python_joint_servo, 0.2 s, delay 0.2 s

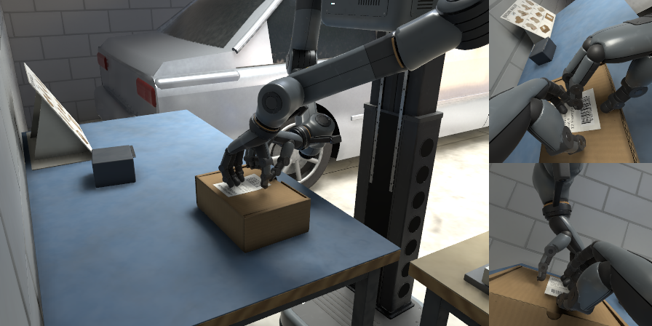R joints -1 12 -60 74 -98 -54 138, 448 65 913, 72 27 -64, 69 -18 70, 31, tips 18 20 124, 25 67 125, 6 68 125, -14 67 121. L joints 49 52 -82 102 63 -35 -4, 495 85 902, -4 10 -99, -37 92 11, 53, tips 17 -13 123, 27 -84 125, 6 -80 125, -16 -81 121. Torso joints 830. Base. Camera 976 829 1306, -49 -79 -38, -85 53 -1
right.servo_j([-0.015, 0.215, -1.048, 1.296, -1.715, -0.936, 2.415])
right.gripper.move(0.031)
right.move_thumb(0.018, 0.020, 0.124)
right.move_index(0.025, 0.067, 0.125)
right.move_middle(0.006, 0.068, 0.125)
right.move_ring(-0.014, 0.067, 0.121)
left.servo_j([0.851, 0.915, -1.439, 1.785, 1.106, -0.605, -0.078])
left.gripper.move(0.053)
left.move_thumb(0.017, -0.013, 0.123)
left.move_index(0.027, -0.084, 0.125)
left.move_middle(0.006, -0.080, 0.125)
left.move_ring(-0.016, -0.081, 0.121)
torso.move(0.830)
base.move(0.000, 0.000, 0.000)

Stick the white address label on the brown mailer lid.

right.servo_j([-0.013, 0.214, -1.047, 1.295, -1.712, -0.934, 2.415])
right.gripper.move(0.025)
right.move_thumb(0.017, 0.027, 0.123)
right.move_middle(0.006, 0.068, 0.124)
right.move_ring(-0.015, 0.068, 0.121)
left.servo_j([0.855, 0.892, -1.452, 1.751, 1.121, -0.620, -0.089])
left.gripper.move(0.058)
left.move_thumb(0.017, -0.014, 0.124)
left.move_index(0.027, -0.083, 0.125)
left.move_middle(0.006, -0.090, 0.126)
